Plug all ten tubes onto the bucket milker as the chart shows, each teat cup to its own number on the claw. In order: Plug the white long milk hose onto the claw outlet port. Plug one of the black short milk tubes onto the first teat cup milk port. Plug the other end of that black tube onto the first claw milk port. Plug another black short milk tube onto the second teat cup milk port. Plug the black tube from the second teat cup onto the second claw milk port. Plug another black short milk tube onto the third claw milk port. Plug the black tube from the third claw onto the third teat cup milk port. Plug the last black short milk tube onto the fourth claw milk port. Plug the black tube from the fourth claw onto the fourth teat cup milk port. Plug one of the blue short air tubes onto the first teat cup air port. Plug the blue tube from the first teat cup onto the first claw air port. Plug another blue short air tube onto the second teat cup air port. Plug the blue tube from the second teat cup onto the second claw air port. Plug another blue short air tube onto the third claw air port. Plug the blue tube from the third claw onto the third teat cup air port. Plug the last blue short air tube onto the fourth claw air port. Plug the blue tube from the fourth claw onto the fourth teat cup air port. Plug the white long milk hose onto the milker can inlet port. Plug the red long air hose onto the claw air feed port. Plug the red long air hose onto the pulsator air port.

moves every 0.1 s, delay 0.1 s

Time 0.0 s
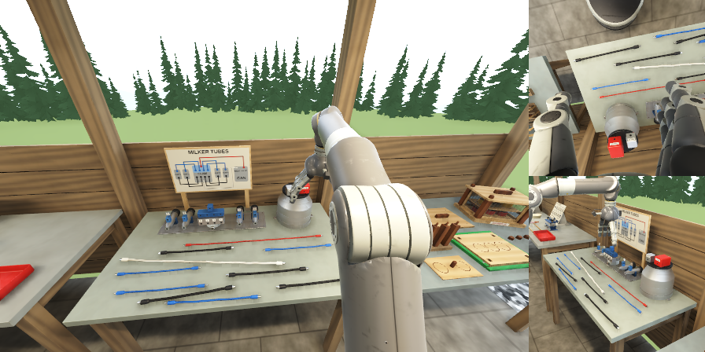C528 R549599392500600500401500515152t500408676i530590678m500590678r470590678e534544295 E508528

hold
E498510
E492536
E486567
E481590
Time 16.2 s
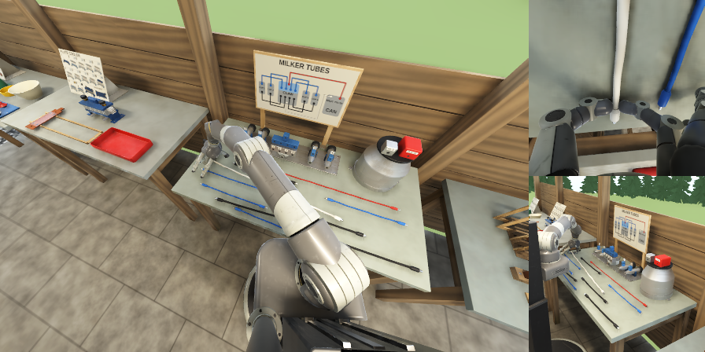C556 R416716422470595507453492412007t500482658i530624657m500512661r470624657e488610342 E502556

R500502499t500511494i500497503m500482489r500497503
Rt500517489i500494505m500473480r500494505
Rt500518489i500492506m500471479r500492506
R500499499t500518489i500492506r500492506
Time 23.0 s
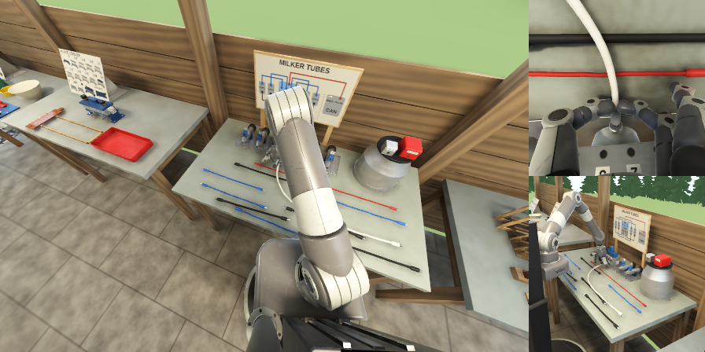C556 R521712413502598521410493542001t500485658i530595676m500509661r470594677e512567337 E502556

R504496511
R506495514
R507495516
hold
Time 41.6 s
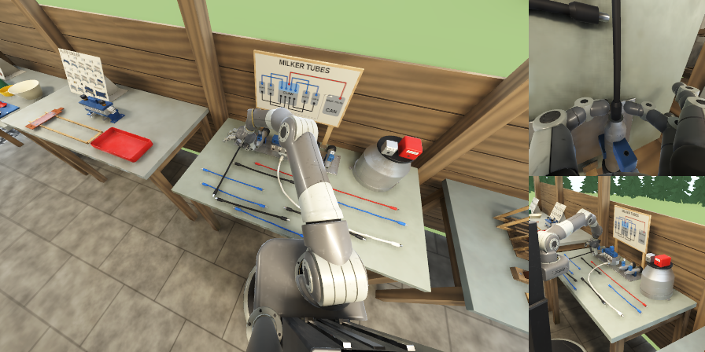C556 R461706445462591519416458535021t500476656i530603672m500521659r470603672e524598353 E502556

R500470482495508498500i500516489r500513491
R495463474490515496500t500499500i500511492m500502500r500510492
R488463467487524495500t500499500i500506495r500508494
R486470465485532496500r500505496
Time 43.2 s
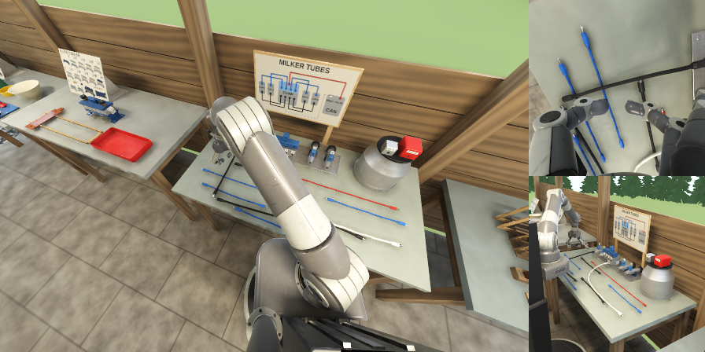C556 R445686400492600504571503571025t500475657i530624657m500523660r470622659e487565322 E502556

R489500475496538496500
R489500475496538495500
R489501475497538495500
R489502474498538495500
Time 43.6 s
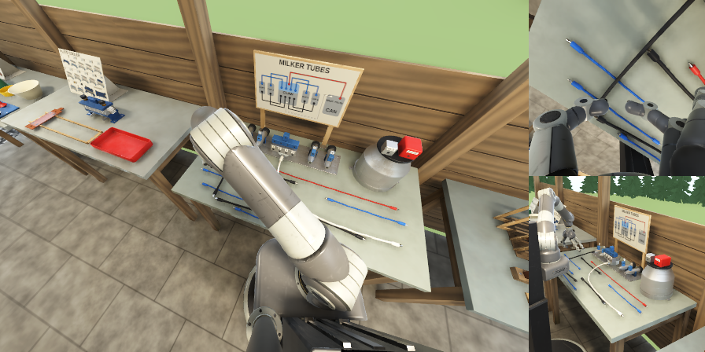C556 R440686389499600500598501519025t500475657i530624657m500523660r470622659e477565313 E502556

R488509472498538496500
R487519469498537496500
R488531470497530497500
R488537473497522499500
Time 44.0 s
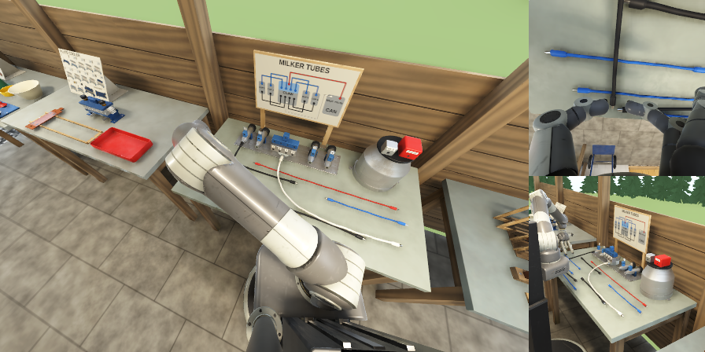C556 R435692376504600496593494463025t500475657i530624657m500523660r470622659e467569303 E502556

R492533480498514500500
R496523487498507501500
R498511494
hold
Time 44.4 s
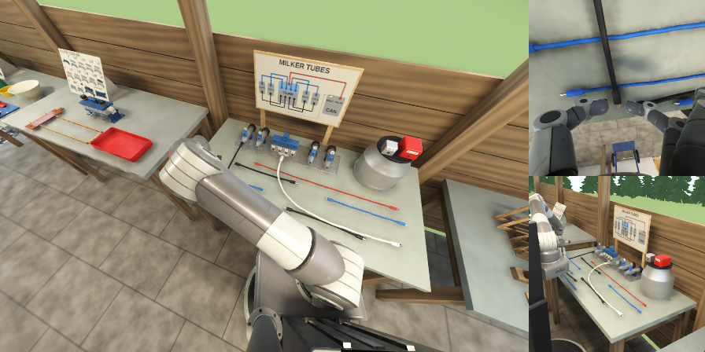C556 R432705368503600492584493446025t500475657i530624657m500523660r470622659e461576301 E502556

R500499500500500500500
hold
hold
R500504499501494498500
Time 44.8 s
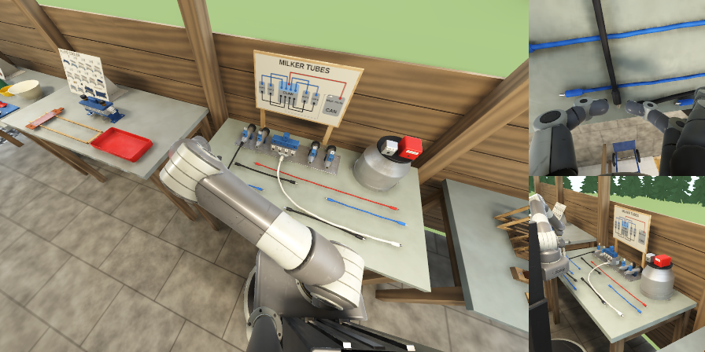C556 R432705368503600492584493446025t500475657i530624657m500523660r470622659e461576301 E502556

R500510497501488496500
R499516496501486495500
R499518497501487494500
R494515501500492496500
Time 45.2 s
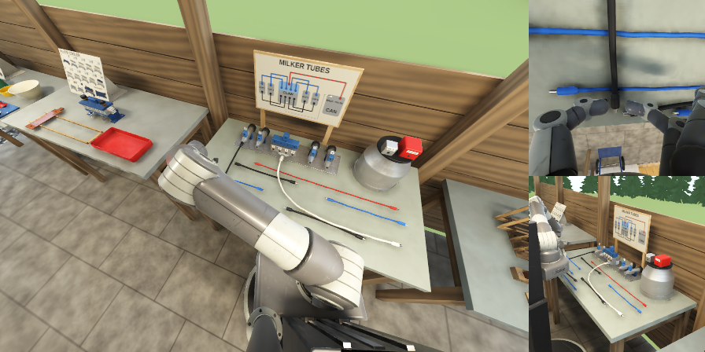C556 R432710367511599494591488461025t500475657i530624657m500523660r470622659e459580301 E502556

R488509504500497499500
R484505506
R482503506
R481502507
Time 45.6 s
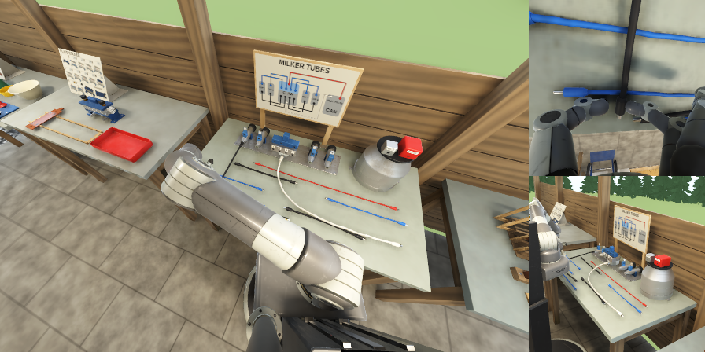C556 R427714368513599495593486466025t500475657i530624657m500524660r470622659e456587302 E502556

R481501507m500499500
R483502507
R484503506
R490502504
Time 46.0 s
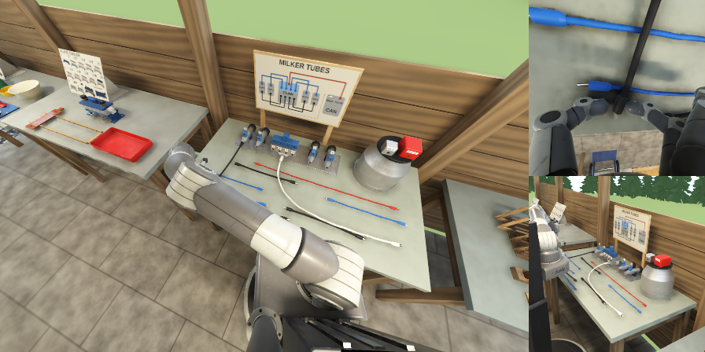C556 R418715372513599495593486466025t500475657i530624657m500523660r470622659e455594304 E502556

hold
hold
hold
hold
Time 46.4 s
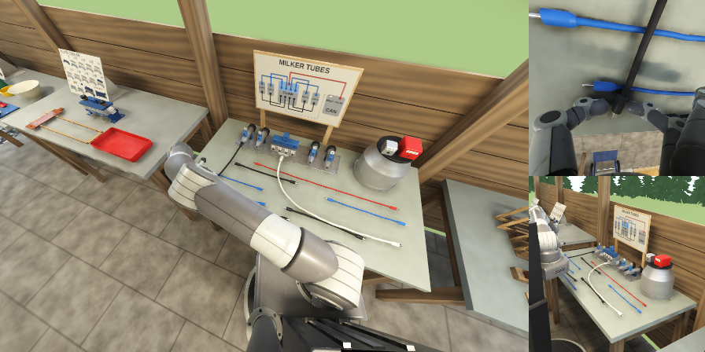C556 R416715372513599495593486466024t500475657i530624657m500523660r470622659e454597305 E502556

hold
hold
hold
hold
